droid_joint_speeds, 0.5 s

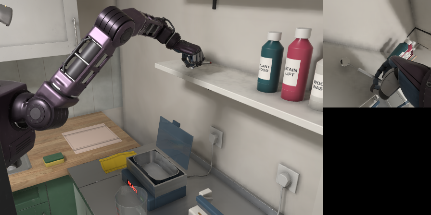R joints -20 146 -4 79 94 -74 106, 459 -541 570, 13 -28 -95, -15 -95 26, 0, tips 15 28 90, 16 43 92, 5 37 56, -8 35 50, -18 34 45. Torso joints 916. Camera -605 -654 839, 90 21 -37, 22 -97 0

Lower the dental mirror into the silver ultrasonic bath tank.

[0.60, -0.26, -0.04, 0.76, -0.58, 0.21, -0.02, 1.00, 0.001, 0.005, -0.002, 0.001, -0.003, -0.003, 0.000, -0.001, -0.003, -0.002, 0.002, -0.004, -0.001, 0.000, -0.005, 0.000]
